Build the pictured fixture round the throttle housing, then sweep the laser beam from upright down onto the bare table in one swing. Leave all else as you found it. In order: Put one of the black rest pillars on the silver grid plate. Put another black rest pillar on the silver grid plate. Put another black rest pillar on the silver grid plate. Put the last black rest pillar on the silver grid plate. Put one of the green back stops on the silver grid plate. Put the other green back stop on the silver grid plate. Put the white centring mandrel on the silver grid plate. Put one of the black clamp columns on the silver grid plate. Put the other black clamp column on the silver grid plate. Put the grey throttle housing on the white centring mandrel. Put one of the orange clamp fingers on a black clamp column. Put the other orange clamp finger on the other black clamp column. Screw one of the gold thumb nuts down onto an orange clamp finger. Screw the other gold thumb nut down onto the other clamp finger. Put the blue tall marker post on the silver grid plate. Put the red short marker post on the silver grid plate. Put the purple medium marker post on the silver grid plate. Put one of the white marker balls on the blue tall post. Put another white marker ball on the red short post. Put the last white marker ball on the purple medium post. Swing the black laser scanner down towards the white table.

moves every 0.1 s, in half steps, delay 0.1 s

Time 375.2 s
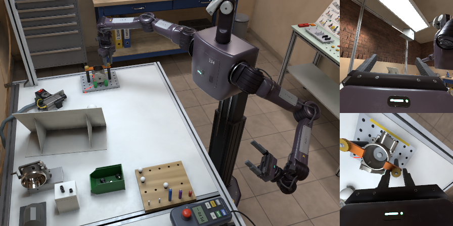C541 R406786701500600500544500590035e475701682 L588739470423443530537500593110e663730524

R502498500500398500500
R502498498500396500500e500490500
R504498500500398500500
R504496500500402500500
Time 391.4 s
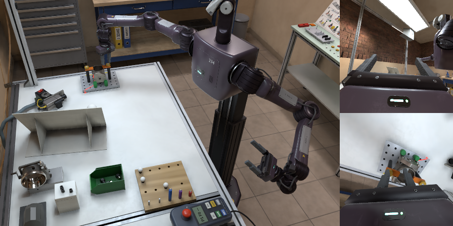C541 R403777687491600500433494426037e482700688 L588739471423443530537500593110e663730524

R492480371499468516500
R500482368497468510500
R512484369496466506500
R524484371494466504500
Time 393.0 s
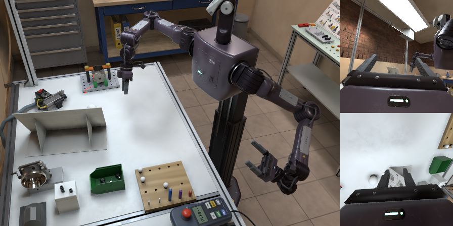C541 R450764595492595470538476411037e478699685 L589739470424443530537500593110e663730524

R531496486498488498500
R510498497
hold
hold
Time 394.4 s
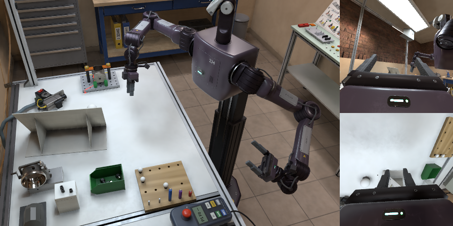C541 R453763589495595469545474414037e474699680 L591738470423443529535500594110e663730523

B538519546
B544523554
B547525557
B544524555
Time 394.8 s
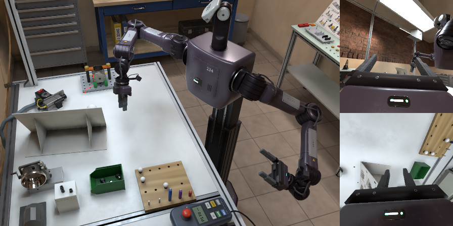C541 R446764549500595469557475422037e453699644 L600739452419443516520500598110e664730519

B538520548
B529515537
B517509522
hold
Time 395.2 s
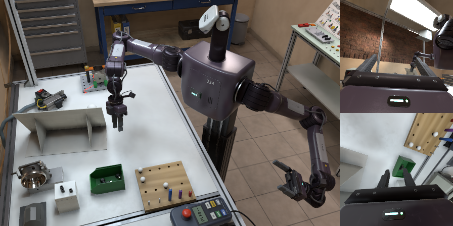C541 R446764522503595469566475429037e444699620 L611739442418443507509499600110e666730516

hold
hold
R498502500
hold
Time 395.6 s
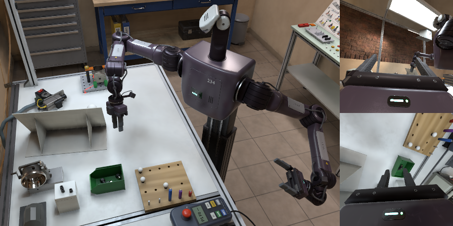C541 R446763523503595469566474429037e443699617 L611738445418443507508500600110e666730516

hold
hold
hold
hold
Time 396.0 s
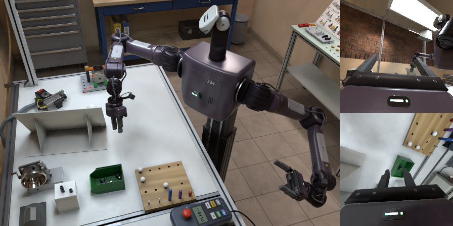C541 R446764521503595469566475429037e442699616 L611739443418443507508500600110e666730516

hold
R515506489504492500492
R532512472508484502500
R553520451512474505500
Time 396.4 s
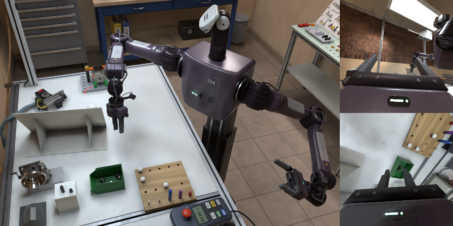C541 R448765520504596471569476432037e441699614 L611739444418443507508500600110e666730516

R572526436516464505500e462494375
R589532423518456507500e470468344
R593532418517454509500e489444327
R591532418515454509500e515436323
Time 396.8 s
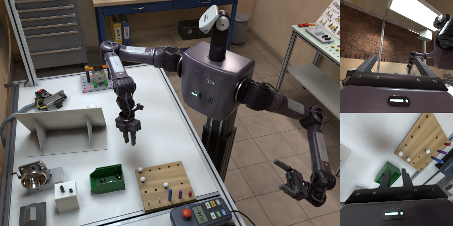C541 R467772502506599486589488455029e434693578 L611739443418443507508500600110e666731516

R591532418513452509500e539444326
R591534418509452509500e554474341
R593534416506452506500e567496356
R591532416504452504500
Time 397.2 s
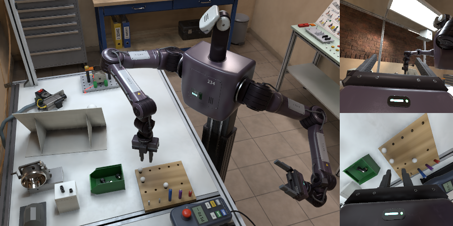C541 R485779486503600496599497485029e442685551 L611739443418443507508500600110e666730516

R591532416504452504500
R585530423502456502500
R574528433500462502500
R551522453500472502500e567510446
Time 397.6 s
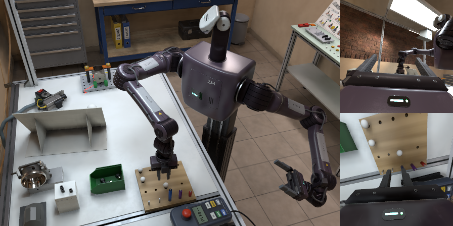C541 R506787466501600500597499522029e464689521 L611739443418443507508500600110e666730516

R530520474500484500500
R513520489498492500500
R504520500
R498512502
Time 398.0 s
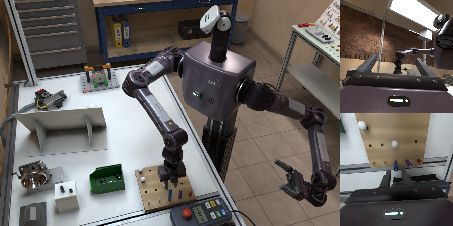C541 R510792462500600500595500530029e470692517 L611739443418443507508500600110e666730516

hold
hold
R502498504
hold
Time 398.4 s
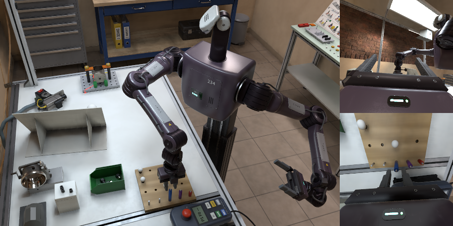C541 R510792461500600500595500530029e470692517 L611739443418443507508500600110e666730516

hold
hold
hold
R500520502 Le498518502
R500540502502500500500
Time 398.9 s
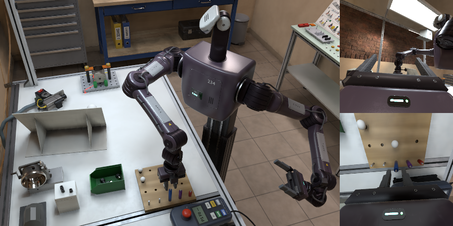C541 R510793461500600499595500530029e470692517 L611739443418443507508500600110e666730516

R500548502
R498540500
R498526504
hold
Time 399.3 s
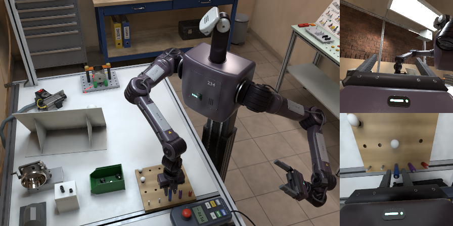C541 R510803461500600501595500530029e472699516 L611739443418443507508500600110e666732517

hold
hold
R500498502498500500477
hold
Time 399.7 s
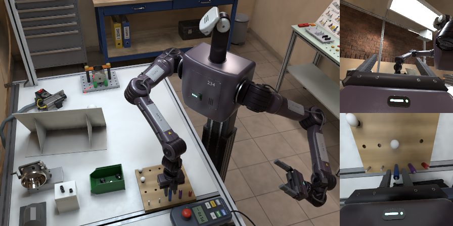C541 R510803461500600500595500530029e472699516 L611739443418443507508500600110e666732517

R500498504500500500500
hold
hold
hold
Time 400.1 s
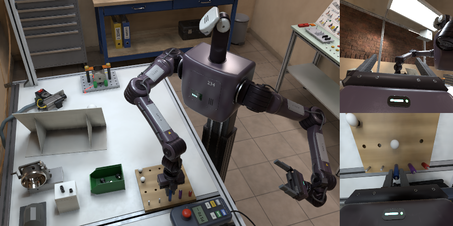C541 R510803461500600500595500530014e472699516 L611739443418443507508500600110e666732517

hold
hold
R500480502
R498460506
R485444519
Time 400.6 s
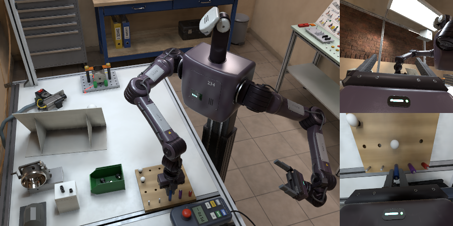C541 R510800461500600500595500530014e471697516 L611739443418443507508500600110e666732517

R468434536498498500500e460454532
R446432559496496498500e436446556
R431434580496496496500
R424438587496494496500
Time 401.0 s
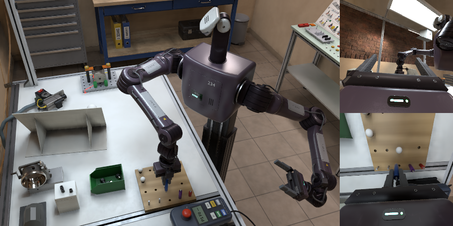C541 R501786470501600498595500532014e456686529 L611739443418443507508500600110e666732517

R422444587494494496500
R422446587490494495500e430472628
R423446585488494495500e441478641
R427448582486496493500e455490649
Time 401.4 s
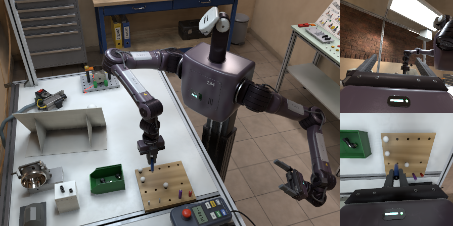C541 R486775487504600493593499536014e443681549 L611739443418443507508500600110e666732517

R433454576486496493500
R450466557488496495500
R468478538492498498500
R485488517
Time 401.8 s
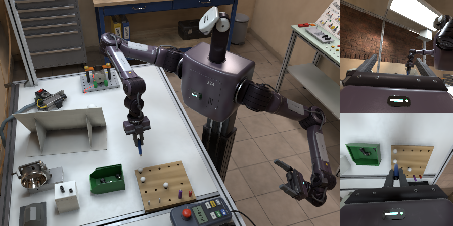C541 R471765503509598482592499539014e436682583 L611739444418443507508500600110e666732517

hold
R500498500500500500500
hold
hold
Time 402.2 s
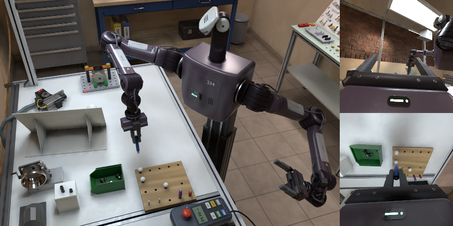C541 R470764504509598481592499539014e436682584 L611739443418443507508500600110e666732517

hold
hold
hold
R498500504
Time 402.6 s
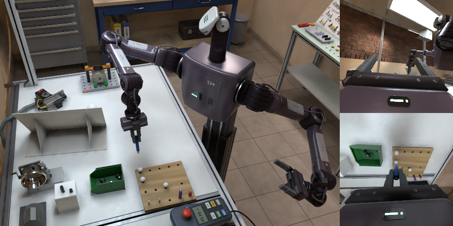C541 R470764504509598481592499539014e436682585 L611739443418443507508500600110e666732517

hold
hold
hold
B499497497
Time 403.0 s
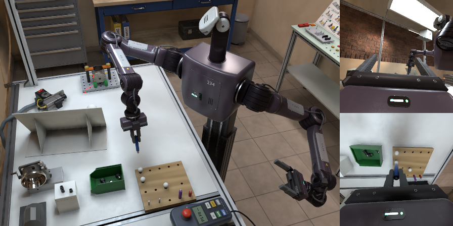C541 R470764504509598481592499539014e436682585 L611739443418443507508500600110e666732517

B495487487
B489474473
B483461460
B479453451
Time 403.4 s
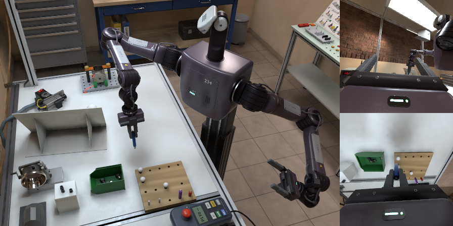C541 R464764515508598481594499534014e434683596 L601740446419443511514499599110e661732518

B476448446
B476447446
B478451450
B481459457
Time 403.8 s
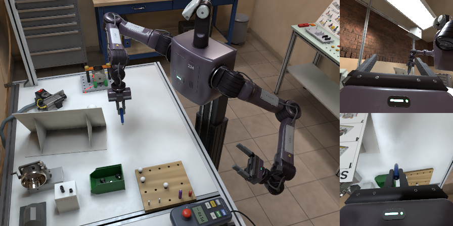C541 R445764557505598479598498518014e431683638 L570738467421443525530500595110e643732525

B486469467
B492482480
hold
hold
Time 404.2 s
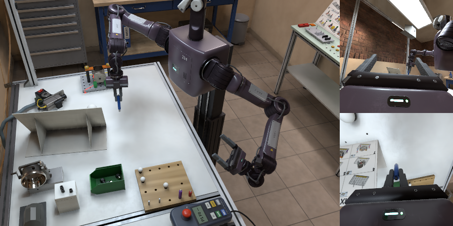C541 R440764579504598478600499510014e432682664 L556738478424443531538500593110e631732530

R504498492
hold
hold
hold
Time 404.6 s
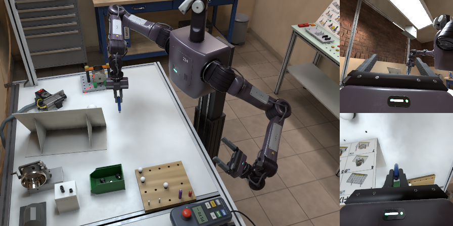C541 R441764576503598479600499510014e432682664 L557739475424443531538499593110e631732530

hold
hold
hold
hold
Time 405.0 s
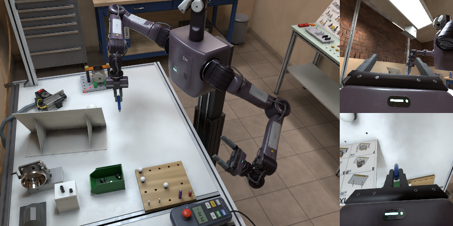C541 R440764577503598479600499510014e432682664 L557739477424443531538500593110e631732530

R487504517500498502500
R466510538498498504500
R440518560498498508500
R423526577499496510500
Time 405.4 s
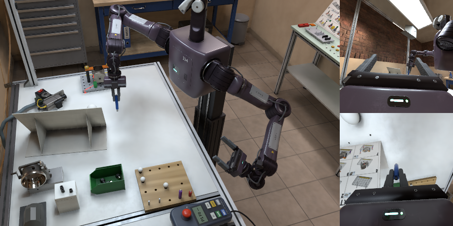C541 R435766581502598478599501511014e433684668 L557739476424443531538500593110e631732530

R414530587501494510500
R412530593503494510500e534526560
R414530597507494508500
R416528599512494507500
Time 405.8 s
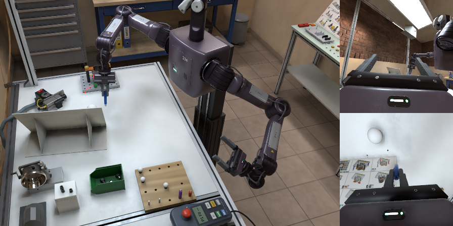C541 R416772601496598479599508515014e440691682 L557739477424443531538500593110e631732530

R418530601514494505500
R421530603514494505500
R425530606514494501500
R427530608514494499500
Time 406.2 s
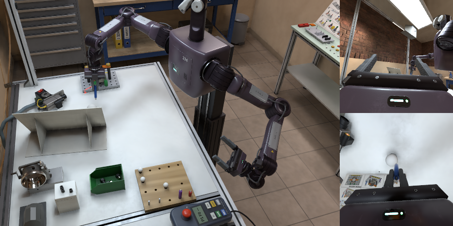C541 R398779623494599489597508521014e444696688 L557739477424443531538500593110e631732530

R429528608512494499500e496494494
R433528608510494497500
R435526610508494497500
R441528611506496496500
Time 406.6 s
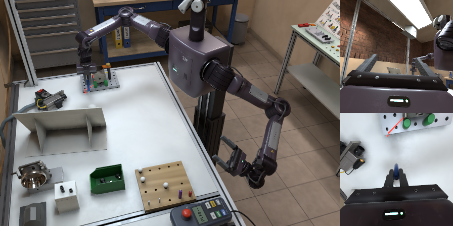C541 R381787650498600497596503527014e443696687 L557739477424443531538500593110e631732530

R445526603504496498500
R454524589504494498500
R468520562
R482518533502498500500e485518483
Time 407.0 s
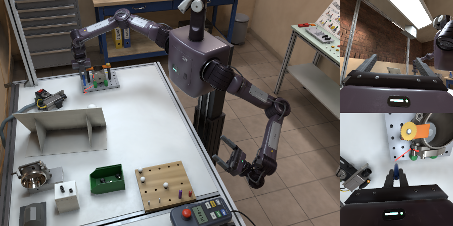C541 R371792668500600499595500530014e440697683 L557739477424443531538500593110e631732530

R495518514
R502518506
R502510502
hold
